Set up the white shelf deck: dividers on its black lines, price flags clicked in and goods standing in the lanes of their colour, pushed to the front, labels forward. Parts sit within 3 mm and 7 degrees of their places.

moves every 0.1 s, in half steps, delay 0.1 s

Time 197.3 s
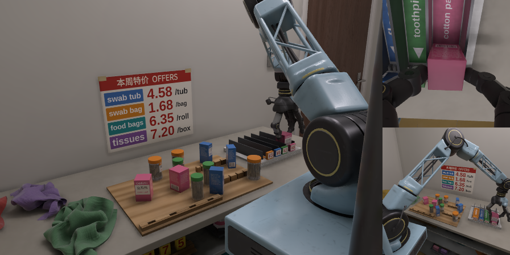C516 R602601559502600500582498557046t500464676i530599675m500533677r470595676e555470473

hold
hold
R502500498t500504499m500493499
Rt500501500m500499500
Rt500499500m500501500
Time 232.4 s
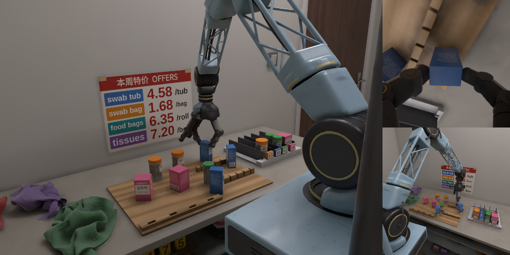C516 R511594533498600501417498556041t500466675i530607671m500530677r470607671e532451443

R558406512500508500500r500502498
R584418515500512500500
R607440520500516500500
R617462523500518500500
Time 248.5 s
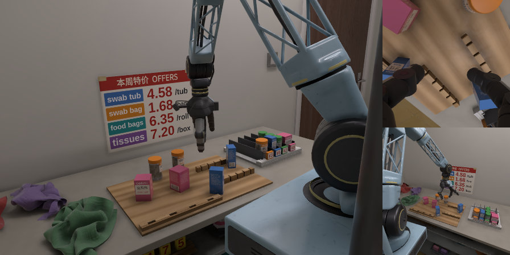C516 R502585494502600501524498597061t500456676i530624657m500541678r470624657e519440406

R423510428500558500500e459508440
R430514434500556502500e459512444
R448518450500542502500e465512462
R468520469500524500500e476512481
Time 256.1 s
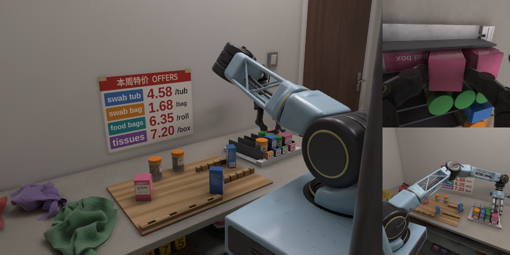C516 R592599575519594471552465422046t500464676i530595676m500533678r470595676e534514490

Rt500499500
Rt500499500m500500499
R502500498t500497500m500502500
R504496496t500492500i500510495m500507500r500510495
R505490493t500492500i500517491m500508500r500517491
R505486491t500494500i500517490m500506500r500517491
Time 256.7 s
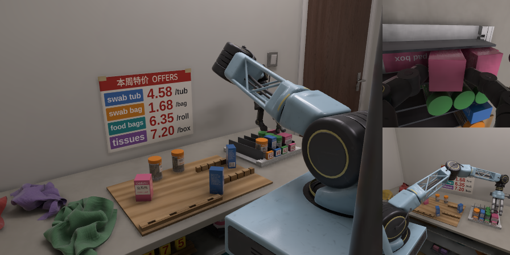C516 R592599575519594471552465422055t500460676i530599675m500538678r470599674e534513490

R505478491i500516489r500516489
R503470492t500499500i500513490r500514489
R495456491i500512491r500512491
R482448484498496500500e480472482
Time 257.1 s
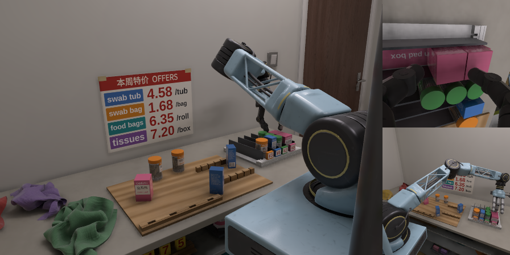C516 R593594573519594471552465422063t500456676i530618662m500542678r470618662e533509488

R449450462498490504500i500504496r500504497e450458464
R419458439497484508500
R399468423497482508500i500501499
R394480420497482508500
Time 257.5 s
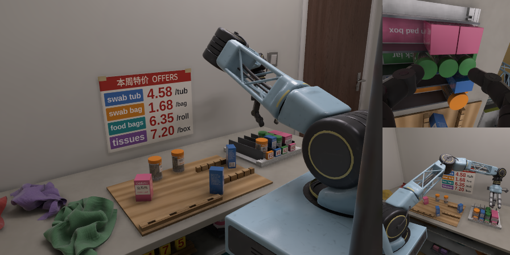C516 R581584563518594472560467427063t500456676i530623658m500542678r470624657e520497477

R390492418497480508500e420444419
R390496418497480508500e426450416
R390500418497480510500e436454417
R392500418497480510500
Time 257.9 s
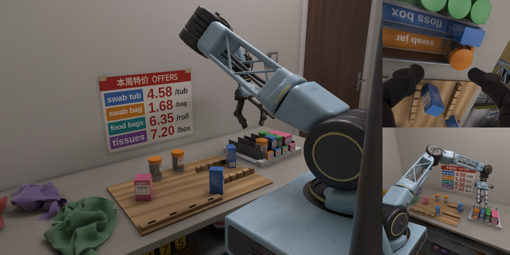C516 R558582546516595474572471437063t500456676i530625657m500542678r470624657e504485459

R392500418497480508500
R390500418497480508500
R392502418497480510500e462462416
R394502418497480510500
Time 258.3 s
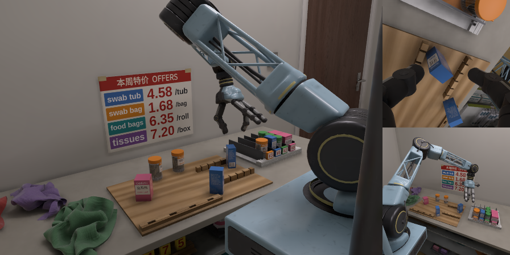C516 R535583529513596475583475449063t500456676i530625657m500542678r470624657e495475440

R392500418497480508500
R392500420499480508500
R392500420499480510500e483468419
R392502418499480510500e485472421
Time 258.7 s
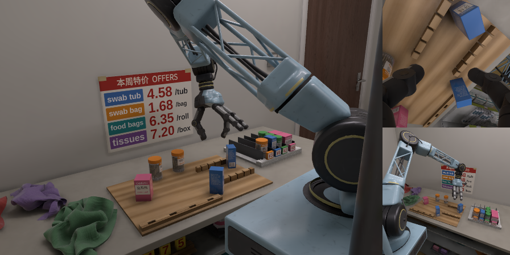C516 R512583511510597476591481462063t500456676i530625657m500542678r470624657e490468421

R392502418499482510500e489474425
R392500418499482510500e494476428
R394500420499480510500e496480432
R394502420499478508500e496484434
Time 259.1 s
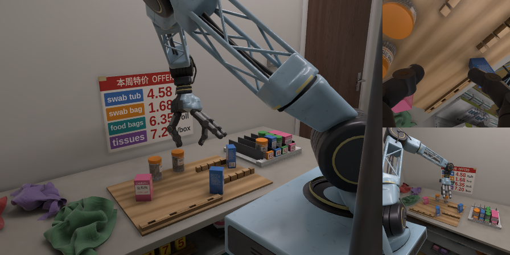C516 R489583494507597477596487476063t500456676i530625657m500542678r470624657e488463405

R394506418499480508500e495486438
R394508420499480510500e495490442
R401514425499482510500
R414518433501484508500
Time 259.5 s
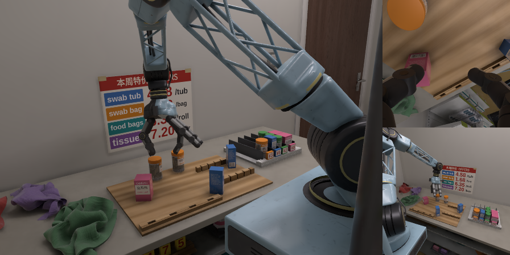C516 R467585477505597478599493491063t500456676i530625657m500542678r470624657e487461393

R438524453501488506500
R465526472
R485518490498498502500
R496506498
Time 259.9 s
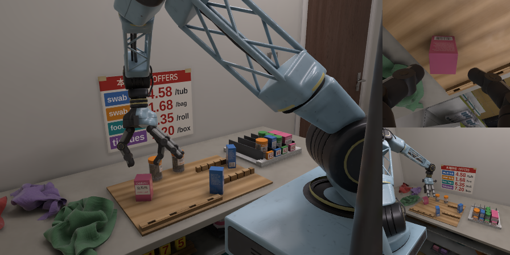C516 R455590468504598479600496498063t500456676i530625657m500542678r470624657e485462389

R502500502500500502500
hold
hold
R500526500
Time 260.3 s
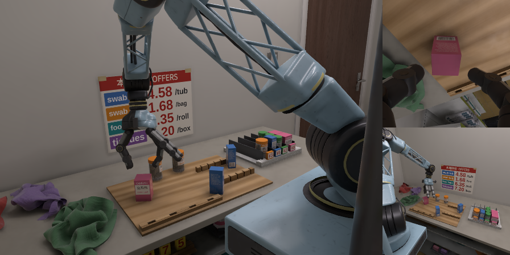C516 R455590468503598479600497498063t500456676i530625657m500542678r470624657e485462389

R500550500500498500500
R500556500e475530509
R500544500
R500524500
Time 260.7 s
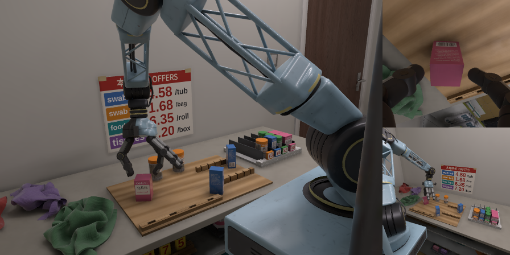C516 R455599468503598479600497499063t500456676i530625657m500542678r470625657e481467391

hold
hold
hold
Rt500502500m500499500
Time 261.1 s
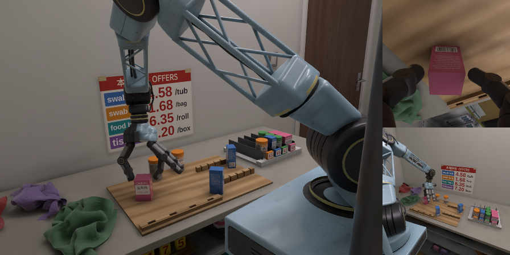C516 R455601468503598479600497499063t500456676i530625657m500542678r470625657e480468392

Rt500505500m500495500
Rt500508500m500492500
Rt500505500m500490500
Rt500505500m500495500
Rt500505500m500496500
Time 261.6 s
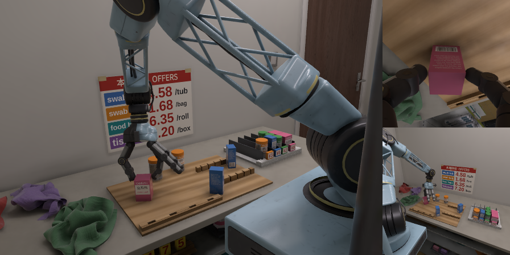C516 R455601468503598479600497499050t500461676i530625657m500535678r470625657e480468392

Rt500503499i500499501m500497499r500499501
Rt500506499i500494505m500491498r500496503
R500496500t500508498i500493506m500486497r500493506
R500476500i500493506m500487497r500493506
R504448504t500509498i500492506m500487497r500492506
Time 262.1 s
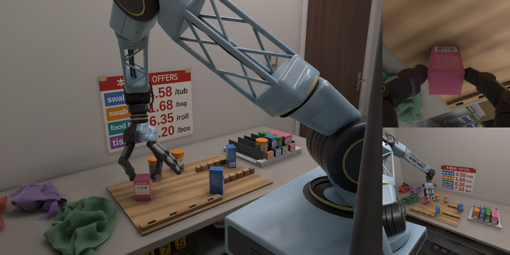C516 R455601468503598479600497499047t500463676i530620661m500533678r470620661e481467391

R522420518500498500500t500510498i500492506m500487497r500492506
R540404536500494500500i500492506r500492506
R563414557500492500500t500509498i500492505r500492505e539464520
R581436571500490500500i500492505r500492505
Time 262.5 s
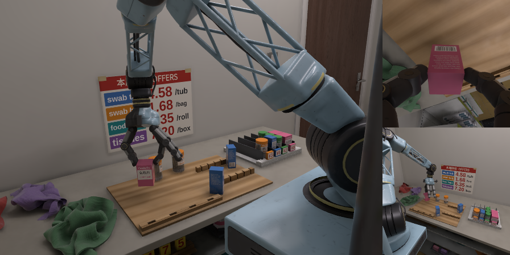C516 R460584473503598479600497502046t500464676i530611668m500533678r470611668e490458392

R590460582500488500500
R597474588500486498500i500493504r500493504
R599486587500486498500
R597494588500488500500e514508567
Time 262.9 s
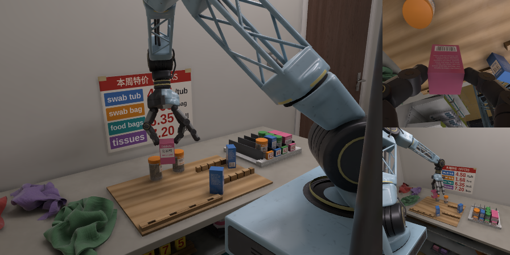C516 R480575490505598480599497511046t500464676i530603673m500533678r470603673e495456405

R599498589502488500500i500497501r500497501
R599500589502488500500
R599500587502488498500i500497501r500498501
R599500587502488498500i500496501r500496501
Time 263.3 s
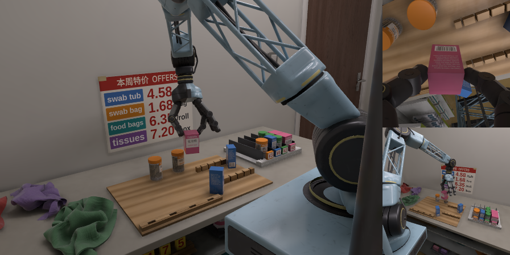C516 R501575509506598480598498520046t500464676i530598675m500533678r470599675e499458420

R597500588502486500500e523522574
R599498587502486500500e525526576
R599500587500488500500e531526579
R599500587500488500500e537526580
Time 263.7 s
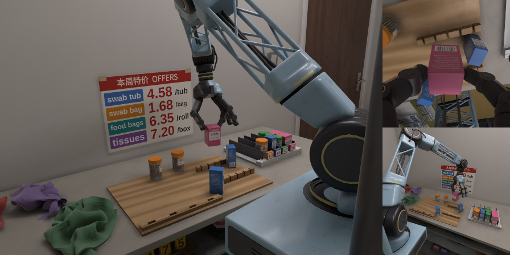C516 R521575528509598481595497530046t500464676i530594676m500533678r470595676e505463437

R599500587502488500500e539530578
R599498587502488500500
R599498587502486498500
R599500589502486498500
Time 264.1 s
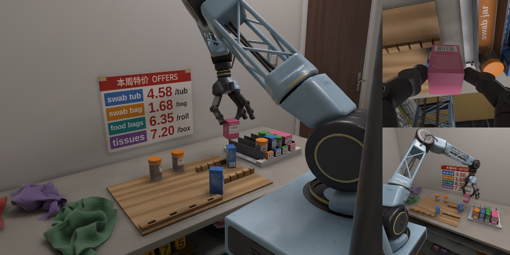C516 R542575547510598482592498538046t500464676i530594676m500533678r470595676e515470454

R597500588502488500500
R597500588502488500500e559546576
R599500587502488500500e561552576
R596504586500488500500
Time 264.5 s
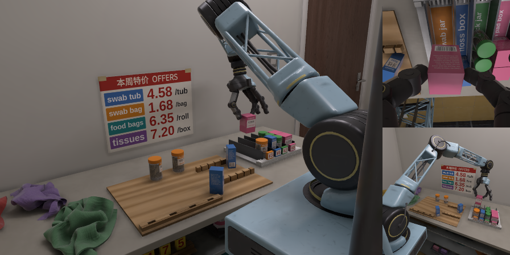C516 R563575566512598483588497547046t500464676i530595676m500533678r470595676e528481471

R590506580500488500500
R581508571502488500500
R558512552502492500500
R536512534502496500500
